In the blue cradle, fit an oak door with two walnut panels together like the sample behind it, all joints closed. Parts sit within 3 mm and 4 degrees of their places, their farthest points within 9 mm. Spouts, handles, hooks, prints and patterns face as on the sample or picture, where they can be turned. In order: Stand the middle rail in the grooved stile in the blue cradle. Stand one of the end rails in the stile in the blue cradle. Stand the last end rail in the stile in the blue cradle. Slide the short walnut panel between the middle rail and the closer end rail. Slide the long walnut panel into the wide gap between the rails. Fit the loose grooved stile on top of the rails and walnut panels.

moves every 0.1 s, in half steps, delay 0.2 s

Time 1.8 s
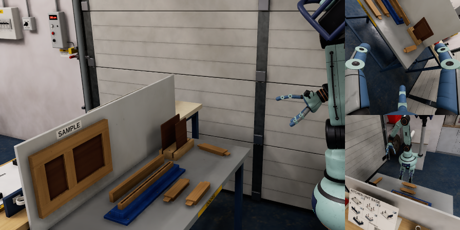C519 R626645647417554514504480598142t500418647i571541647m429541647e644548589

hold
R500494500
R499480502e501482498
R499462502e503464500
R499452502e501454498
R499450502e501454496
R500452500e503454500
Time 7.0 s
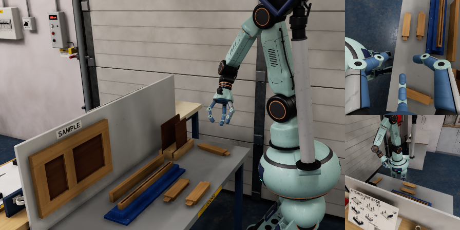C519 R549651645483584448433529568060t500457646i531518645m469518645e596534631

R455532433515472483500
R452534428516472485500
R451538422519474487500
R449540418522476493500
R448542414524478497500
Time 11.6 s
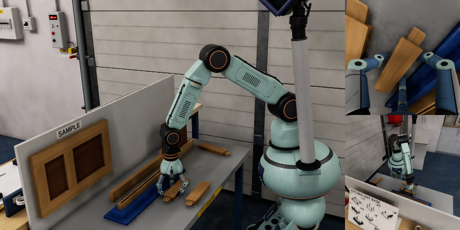C519 R494706595500600500412500547070t500456646i537522646m463522646e539570609

Rt500512500i490494500m510494500
Rt500499500i489494500m510494500
Rt500507497i492494497m507494497
Rt500523492i476484488m524485488
Rt500537484i465478476m535478476
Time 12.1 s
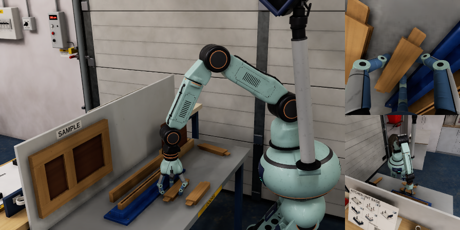C519 R494706595500600500412500547055t500462647i529519647m471518647e539570609

Rt500539482i466477474m535477474
Ri475477479m525477479
Ri484478485m516478485
Ri485478485m514478486
hold
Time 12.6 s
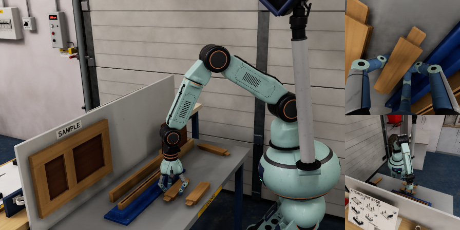C519 R494706595500600500412500547032t500463646i506517638m495517638e539570609

hold
R500492500
R500484500499502502500
R500476500495508506500
R499470502494514510500
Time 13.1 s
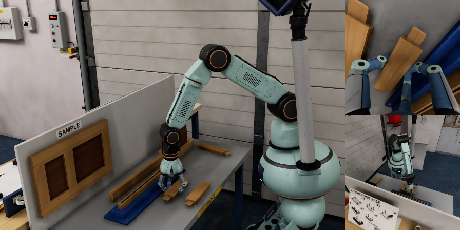C519 R494705595500600500412500547032t500463646i506517639m495517638e540570609

R499466502491520516500
R499468502488524519500
R496470502487526521500
R494472500487528521500
R494472500487528521500
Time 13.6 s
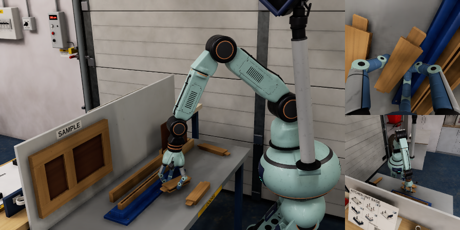C519 R494697595486599493422493562032t500463646i506517639m495517638e546562612

R493472499487526523500
R493472499490526523500
R490472499490526523500
R489472498490526523500
R489472498489526525500
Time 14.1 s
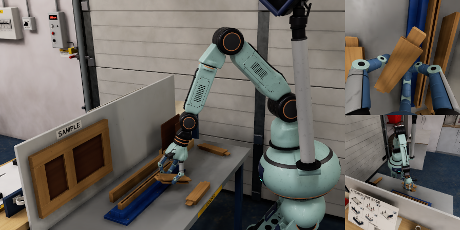C519 R491689595463592489443487581032t500463646i506517639m495517638e553555614

R486472498490526526500
R486474498493524526500
R484474497493524526500
R481472497492524527500
R481474497493524529500
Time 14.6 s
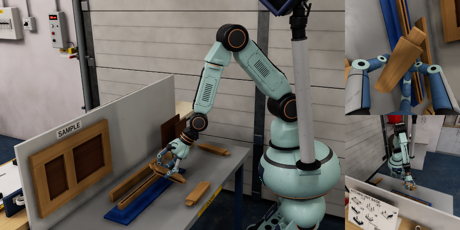C519 R486681595439579493468484593032t500463646i506517639m495517638e557552613

R481474497495524527500
R480474496495522527500
R480476496495522530500
R480476496496522531500
R480476496498520530500
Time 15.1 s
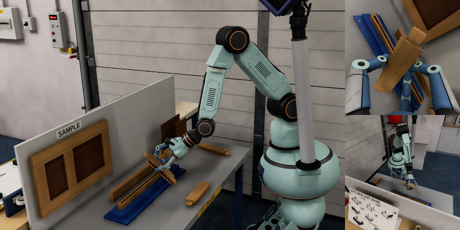C519 R480673594420560504493485599032t500463646i506517639m495517638e556553608

R477476496498522530500i484478483m514478484
R477478496499520531500
R478480494499520531500
R479482497499520531500
R477484496501520533500
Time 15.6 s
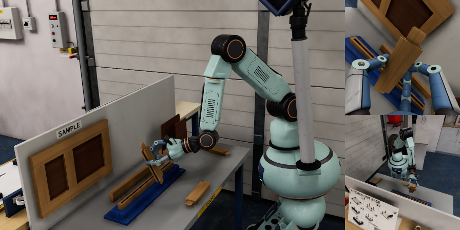C519 R474666594409536520517489598032t500463646i506517639m495517638e551560599

R476486494501518533500
R478492494500518530500
R481498497500516527500
R489502498501510520500
R494504498501506511500
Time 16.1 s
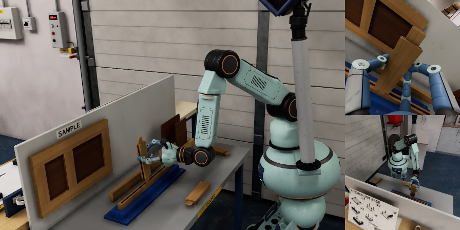C519 R467662593407509537537497593032t500463646i506517639m495517638e544572589

R498504499500504506500
R500502500
hold
hold
R499504502
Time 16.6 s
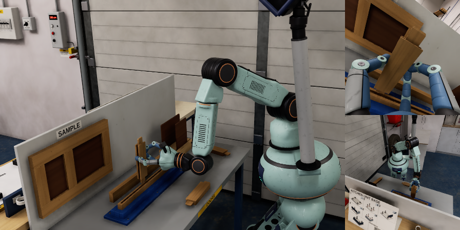C519 R466662593409501541541500591032t500463646i506517639m495517638e541579586

R497508500500500503500
R497512500
R498514499
R500516500
R500516500
R500516500
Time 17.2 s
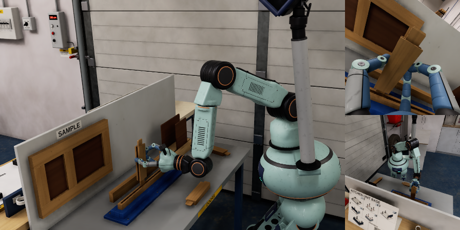C519 R466665593409500541541500591032t500463646i506517639m495517638e540581585

R502522501
R502530501m513477486
R500532500
R500532500i484478484m512478486
R500534500
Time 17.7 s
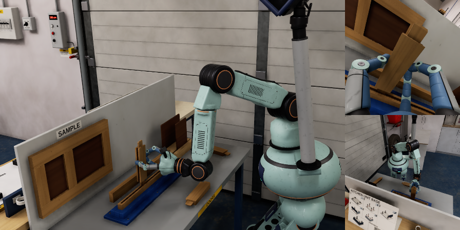C519 R466668593409499541541501591032t500463646i507516639m497516638e538585584

R499536502
R499534502
R500532500
R500526500
R500520500
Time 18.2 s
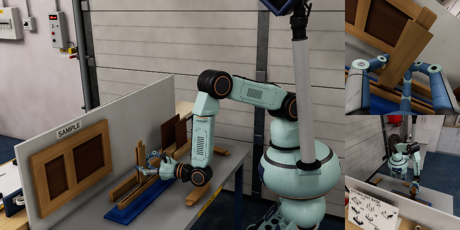C519 R466673593409499541541502591032t500463646i508516639m497516638e536590583

hold
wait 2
R502512501
R502508501501498493500
R500498500
R500490500
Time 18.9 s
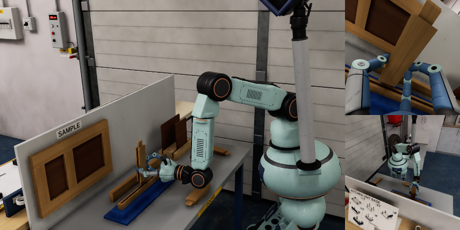C519 R466675593409499541541502591032t500463646i508516639m497516638e536591583

R500484500
R500484500
R500490500
hold
hold
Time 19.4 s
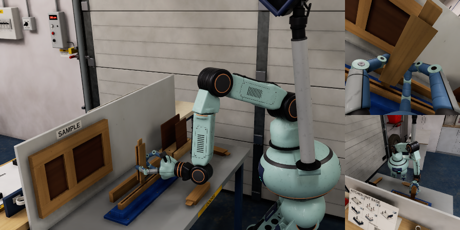C519 R466672593408502540540500592032t500463646i507516639m497516638e537587584

hold
R501504498497502500500
R501508498496504499500
R501512498497504497500
R501514498497502497500
R502516501
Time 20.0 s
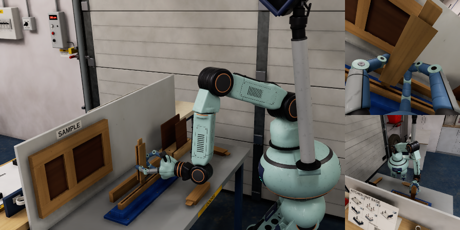C519 R466672592409503542542501591032t500463646i507516639m497516638e538587584

R502516501
R500516500
R500520500
R500526500
R500530500
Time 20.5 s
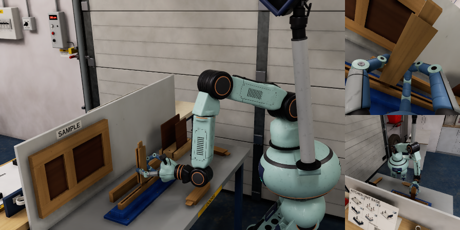C519 R466676592410504542543502590032t500463646i508516639m497516638e537590583

R500532500
R500532500
R500532503
R500534503
R500530500
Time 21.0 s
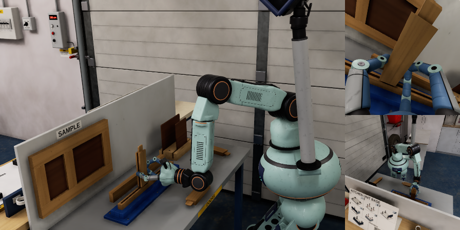C519 R466680592410503542543503590032t500463646i508516639m497516638e535594582

R500526500
hold
hold
hold
R500510500t500521493i489490493m508491494
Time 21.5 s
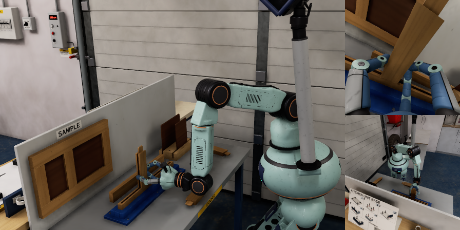C519 R466684592409503542543503590032t500463646i509516639m498516637e534597581

R500504500t500501500i499500500m501500500
R502498501t500498500i502501500m498501500
R502494501t500496500i503501500m496501500
R499494502t500492500i514505503m484506504
R500496500t500491500i519505505m473506507
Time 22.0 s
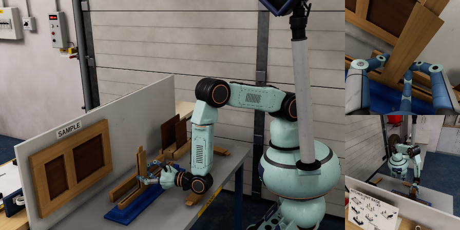C519 R466683592410504542542502590037t500460646i510518640m496518638e535596581

Rt500496500i519503505m475504507
Rt500501500i514501503m482501504
R500498500t500505500i509500502m490499502
R500494500
R500492500i503500501m495499501
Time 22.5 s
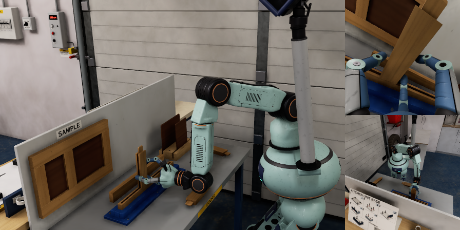C519 R466682592410504542542502591067t500454646i533522646m468523646e535595582

R500494500t500499500i503501500m496500500
R500496500
Rm499501500
Ri501500500
hold
